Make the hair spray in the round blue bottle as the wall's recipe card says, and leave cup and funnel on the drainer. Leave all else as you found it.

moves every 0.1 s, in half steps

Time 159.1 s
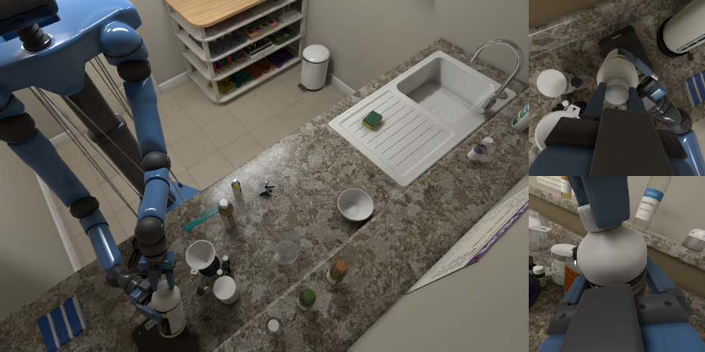C558 R414757285590499457462452421089e314751375 L411740297497587451400499504041e394715399

L493498502494576464500
L493498502497558473500
L493498502500550480500
L495498504499546482500
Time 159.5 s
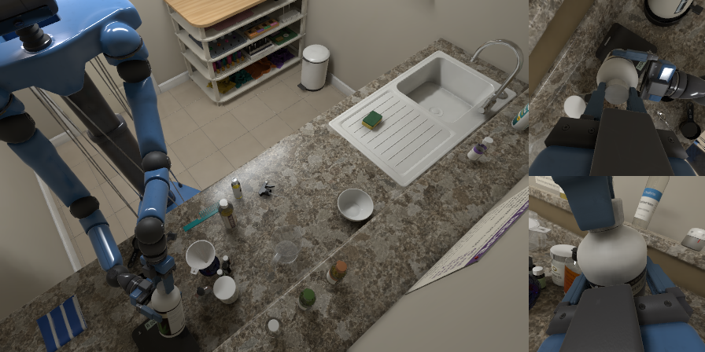C558 R414757285590498456461452421089e314751375 L411740297497587450413522543041e394715399

L494498505499536487500
R499498502500500500500 L499498502501490506500
hold
hold
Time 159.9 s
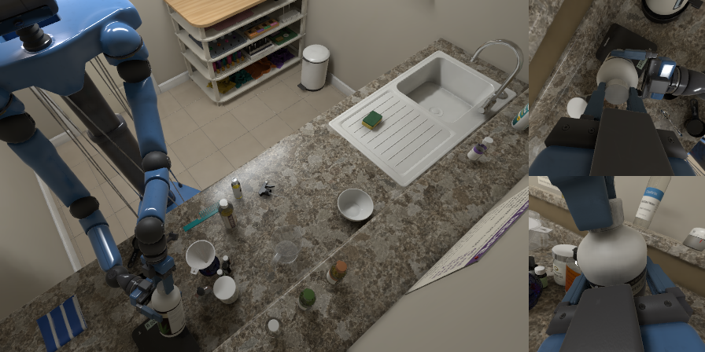C558 R414757285591499458462453420089e314751375 L411740297497587450413522544041e394715400

hold
hold
L500498503500496503515
hold
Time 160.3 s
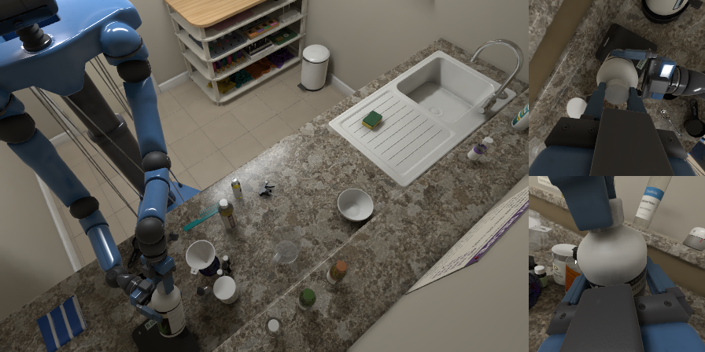C558 R414758285591499458462453420089e314751375 L411740297497587450413522544041e394715400

R499494502497504498500
hold
hold
hold
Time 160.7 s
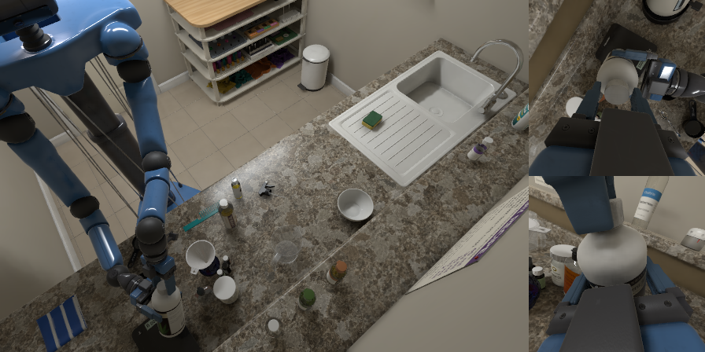C558 R414757285590498456461452421089e314751376 L411740297497587450412521543056e394715399

L498486509
L500472517500500500534
R499496502 L499460529
L492460541499502502500
